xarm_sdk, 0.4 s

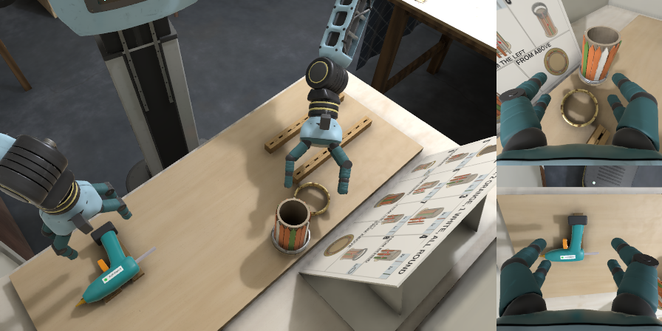R 487 -229 153, -14 5 -99, -25 97 8, 91, tips 19 -54 131, 19 53 131, -19 53 131, -19 -54 131. L 557 182 90, 71 -49 -50, -57 -82 0, 91, tips 19 54 131, 19 -54 131, -19 -54 131, -19 54 131. Base. Camera 893 -107 777, -52 23 -82, 43 90 -3
right.set_servo_cartesian([487.4, -228.8, 153.5, 175.2, -6.8, -165.1])
right.set_gripper_position(694)
right.move_thumb(18.8, -54.1, 130.9)
right.move_index(18.6, 53.3, 131.4)
right.move_middle(-18.6, 53.4, 131.3)
right.move_ring(-18.6, -53.9, 131.0)
left.set_servo_cartesian([556.9, 182.3, 90.0, 179.8, -60.0, -34.4])
left.set_gripper_position(696)
left.move_thumb(18.6, 54.1, 131.0)
left.move_index(18.6, -53.6, 131.2)
left.move_middle(-18.6, -53.7, 131.0)
left.move_ring(-18.6, 54.0, 130.9)
base.move(0.0, 0.0, 0.0)

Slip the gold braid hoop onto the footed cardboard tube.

right.set_servo_cartesian([487.2, -228.8, 153.6, 175.1, -6.8, -165.1])
right.set_gripper_position(692)
right.move_thumb(18.7, -53.9, 130.7)
right.move_index(18.6, 53.6, 131.4)
right.move_middle(-18.6, 53.8, 131.2)
right.move_ring(-18.6, -54.3, 130.9)
left.set_servo_cartesian([557.3, 182.9, 84.3, 179.9, -60.0, -34.0])
left.set_gripper_position(699)
left.move_thumb(18.6, 54.0, 130.9)
left.move_index(18.6, -53.9, 131.2)
left.move_middle(-18.6, -53.8, 130.9)
left.move_ring(-18.6, 53.4, 131.0)
base.move(-0.1, 0.1, 0.0)
